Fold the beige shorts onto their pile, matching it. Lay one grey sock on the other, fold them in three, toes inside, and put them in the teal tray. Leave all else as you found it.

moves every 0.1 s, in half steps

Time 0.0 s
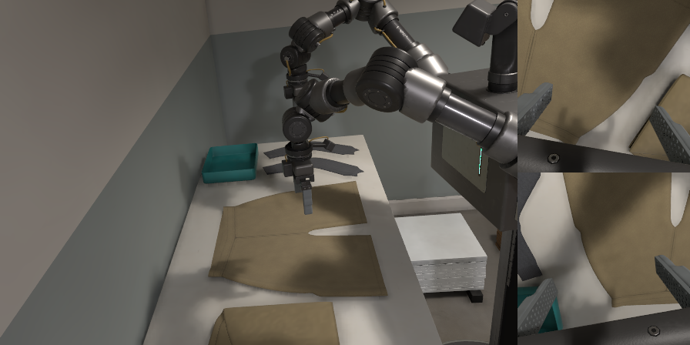C526 R516642632500600500514500401110e574555651 L509662536500600500514500401110e553572491

hold
L498498497500496500500
L496496493500492500500
L495492487500484500500
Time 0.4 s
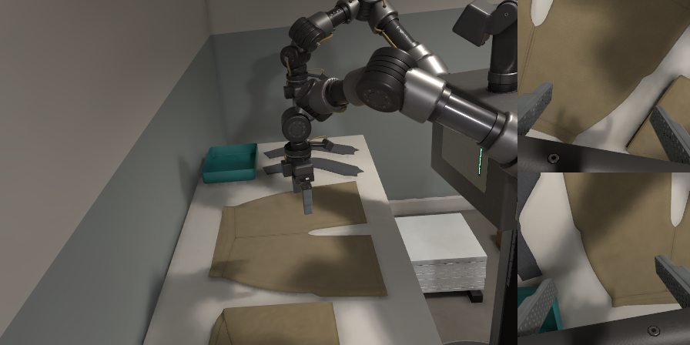C526 R516642632500600500514500401110e574555651 L508661535500600500518500402110e553572490

L492488482500478500500
L490486478500474500500
L489486476500472500500
L488486479500472500500
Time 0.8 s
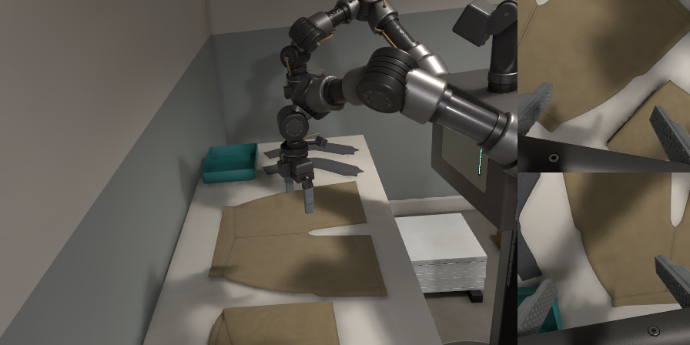C526 R516642632500600500514500401110e574555651 L506659531500600500535500406110e553571487

L488486479500472500500
L490486478500472500500
L489486476500472500500
L489486476500472500500
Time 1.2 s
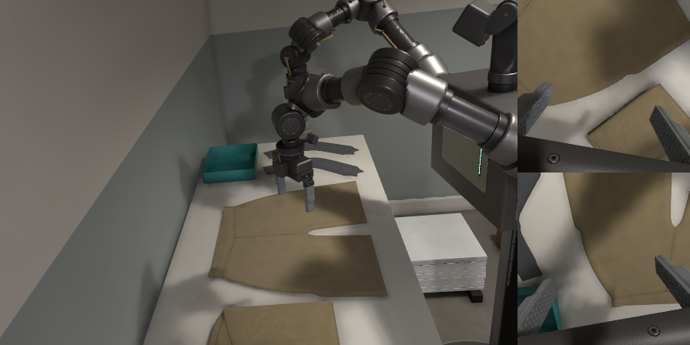C526 R516642632500600500514500401110e574555651 L503655525500600500556500417110e552571484

L489486476500472500500
L488484479500472500500
L488484479500472500500
L488486479500472500500
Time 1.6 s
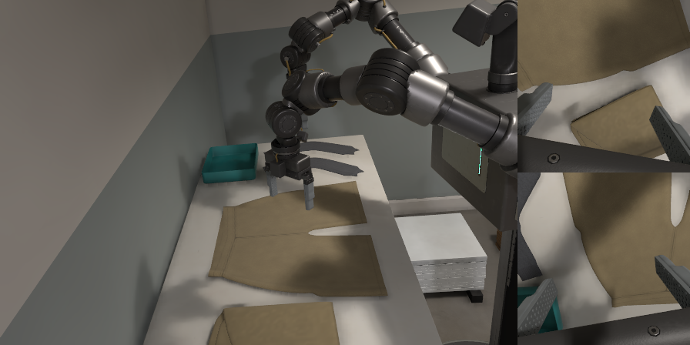C526 R516642632500600500514500401110e574555651 L500652521500600500572500431110e552570482

L489486476500472500500
L489486476500474500500
L489486476500472500500
L488486479500472500500
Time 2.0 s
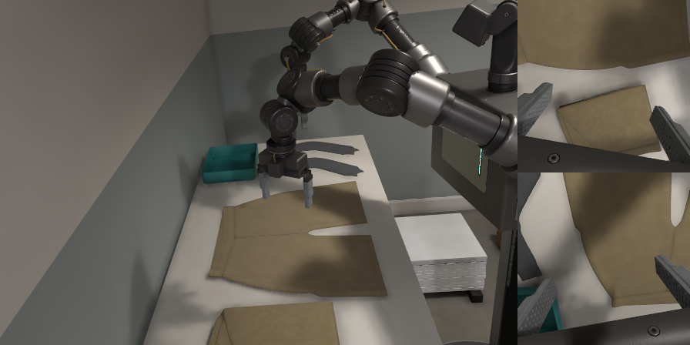C526 R516642632500600500514500401110e574555651 L498649516500600501585500448110e551570479

L488486479500472500500
L490486478500472500500
L490486478500474500500
L491488480500478500500
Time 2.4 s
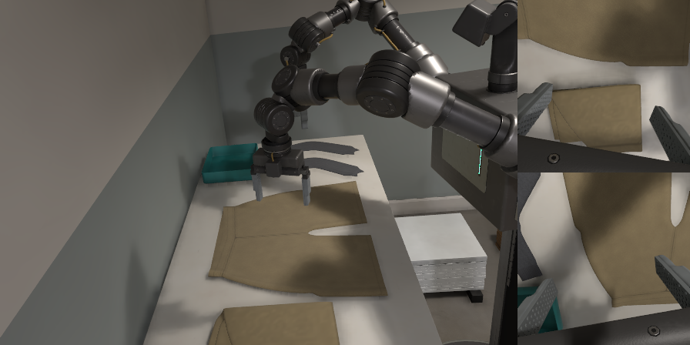C526 R516642632500600500514500401110e574555651 L495646512500600501594500466110e551570478

L492490486500482500500
L495494491498490501500
hold
L500500500500500500500
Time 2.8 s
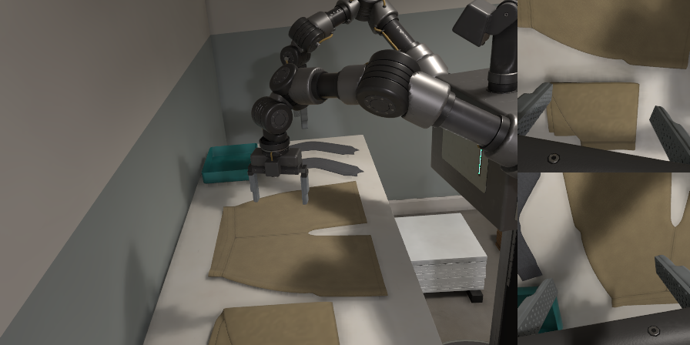C526 R516642632500600500514500401110e574555651 L494645510500600500596500472110e551570478

hold
hold
hold
R502500503
R505500509498500501500
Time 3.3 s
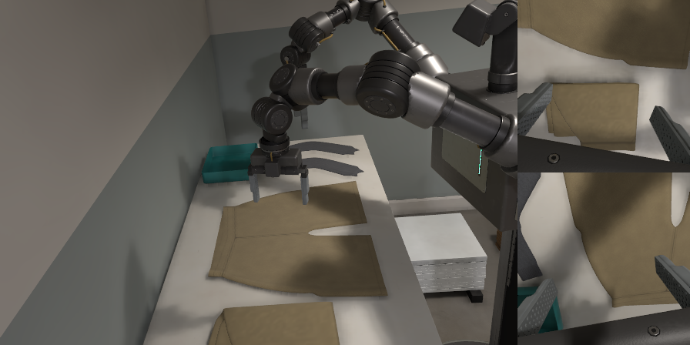C526 R516642633500600500514500401110e574555652 L494645510500600500596500472110e551570478

R508500514497500502500
R511502519495500503500
R514504524493500504500e527510526
R516506528491500505500e533512529
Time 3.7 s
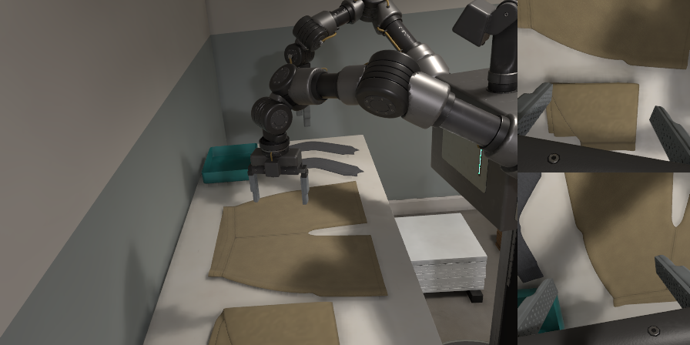C526 R518643637497600495514496401110e579557656 L494645510500600500596500472110e551570478

R517508529491500505500e536518535
R520512530490498506500e539526540
R523518528488496507500e543532542
R524524526485496506500e542538545
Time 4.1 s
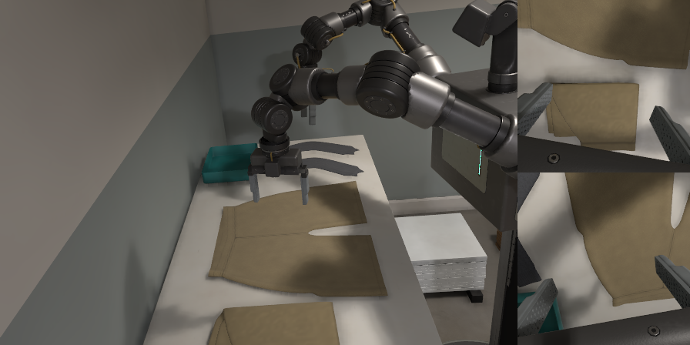C526 R522645643493599488515489402110e588563665 L494645510500600500596500472110e551570478

R524530521483494507500e543548547
R523538512482492508500e544556549
R523544503480490509500e540564546
R518546492478486510500
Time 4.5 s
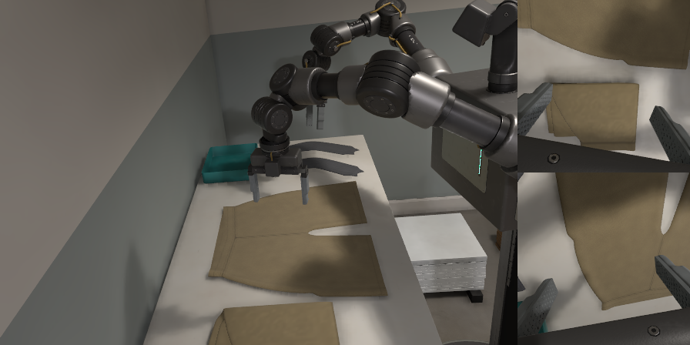C526 R528655646487595471524475406110e597575675 L494645510500600500596500472110e551570478

R516550479478484510500
R511554464476480511500
R506556446476476514500e507598533
R500554431475474517500e497608527
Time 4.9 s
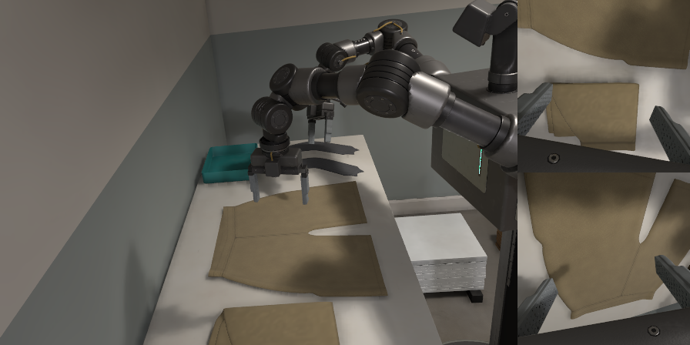C526 R529666636484587453541462417110e601593683 L494645510500600500596500472110e551570478

R495550415473470518500e484602516
R492542401474464519500e470598508
R490534386475460521500e456598500
R491524372476458523500e446592490
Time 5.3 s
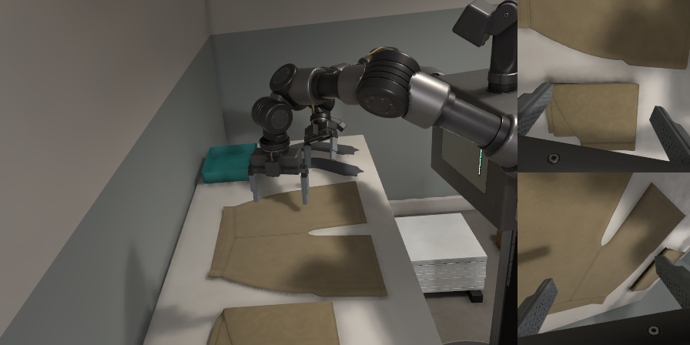C526 R528674617487576436564457437110e595615685 L494645510500600500596500472110e551570478

R493514363477456525500e429580481
R494500356478450531500e420566470
R502492356481448532500e411550461
R511484358486448531500e403534452
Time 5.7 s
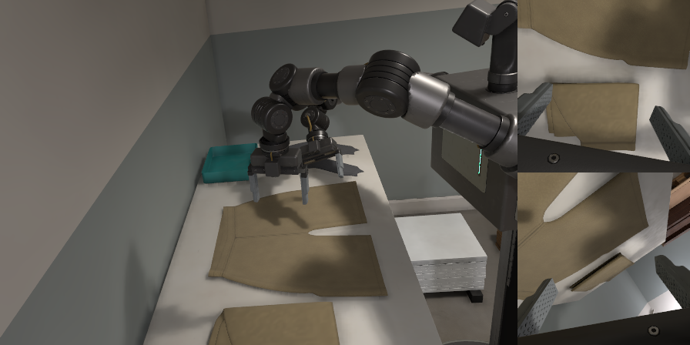C526 R526676587499563422590466471110e578630679 L494645510500600500596500472110e551570478

R520478357487446533500e398520443
R528474368489446534500e399506436
R538474377493444536500e400484430
R545476389496444537500e401468423
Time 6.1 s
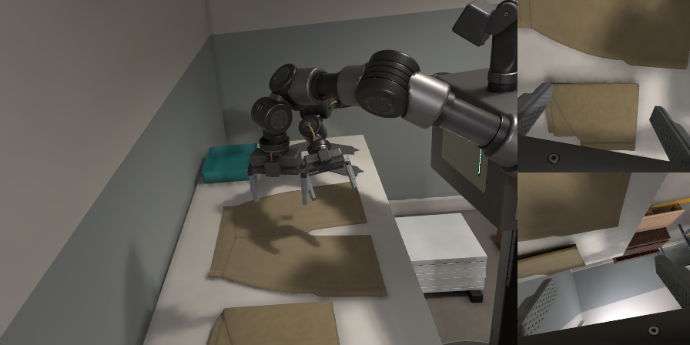C526 R532671558517559421599490514110e555631665 L494645510500600500596500472110e551570478

R549478405500444537500e408454419
R551484420503444537500e415440417
R549490437506446538500e430430418
R546496451508448537500e442420416
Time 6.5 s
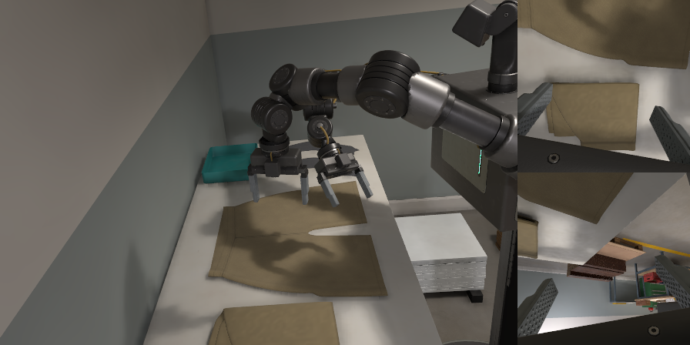C526 R542667540530568433583516553110e537619648 L494645510500600500596500472110e551570478

R543502466511450535500e454408416
R537508481514454533500e467404418
R528510493515456535500e478404418
R520512502516460532500e489404425
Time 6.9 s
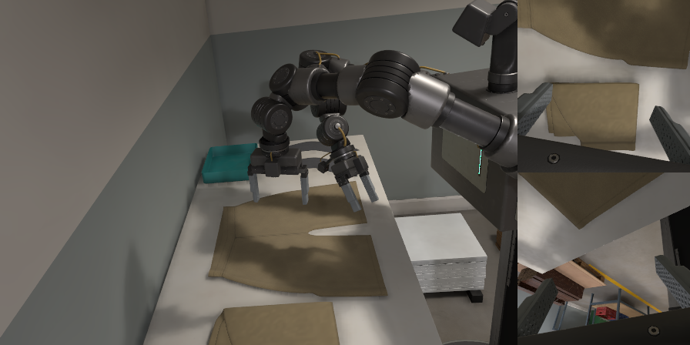C526 R550669535531582452553527580110e529599630 L494645510500600500596500472110e551570478

R511512512520462530500e498404428
R503510521521466529500e508408429
R496508525520470527500e516414435
R492506530519472526500e521420440
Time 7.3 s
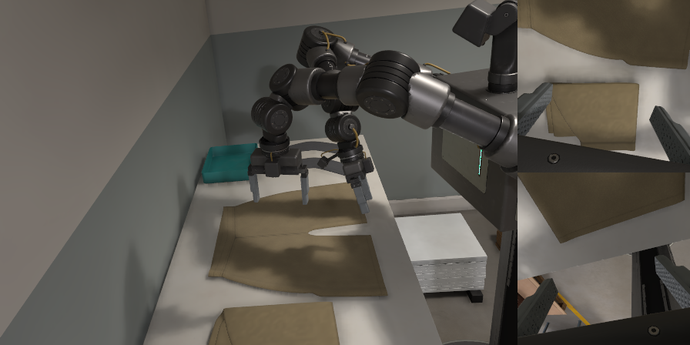C526 R551671539522593472525523594110e530580615 L494645510500600500596500472110e551570478

R488504532520476523500e524428442
R484502532518478520500e528434449
R483498531517482518500e530442455
R483496531516484516500e528450461
